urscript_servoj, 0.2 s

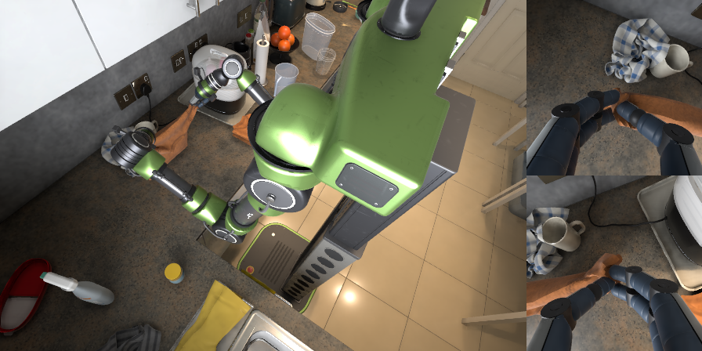R joints -8 11 117 34 -83 108, 610 -97 1147, 51 0 -86, -18 -98 -11, 0, tips 0 -8 145, 12 3 146, -12 3 146. L joints 9 11 116 44 -91 99, 611 214 1147, 52 0 -86, 20 -97 12, 0, tips 0 11 143, 12 -2 146, -12 -3 146. Torso joints 774. Base. Camera 3 482 1903, 23 -49 -84, -84 -54 9
servoj([-0.1373, 0.1880, 2.0346, 0.5856, -1.4538, 1.8927]) # right
rq_move(255) # right
set_thumb([0.000, -0.008, 0.145]) # right
set_index([0.012, 0.003, 0.146]) # right
set_middle([-0.012, 0.003, 0.146]) # right
servoj([0.1550, 0.1878, 2.0325, 0.7741, -1.5815, 1.7286]) # left
rq_move(255) # left
set_thumb([0.000, 0.011, 0.143]) # left
set_index([0.012, -0.002, 0.146]) # left
set_middle([-0.012, -0.003, 0.146]) # left
set_torso([0.774])
set_base([0.000, 0.000, 0.0000])

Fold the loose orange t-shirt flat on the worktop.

servoj([-0.1396, 0.1380, 2.0420, 0.5925, -1.4673, 1.9127]) # right
set_thumb([0.000, 0.020, 0.127]) # right
set_index([0.012, -0.018, 0.134]) # right
set_middle([-0.012, -0.020, 0.133]) # right
servoj([0.1599, 0.1391, 2.0392, 0.7680, -1.6034, 1.7418]) # left
set_thumb([0.000, -0.013, 0.130]) # left
set_index([0.012, 0.019, 0.134]) # left
set_middle([-0.012, 0.018, 0.134]) # left
set_base([0.000, 0.000, -0.0002])
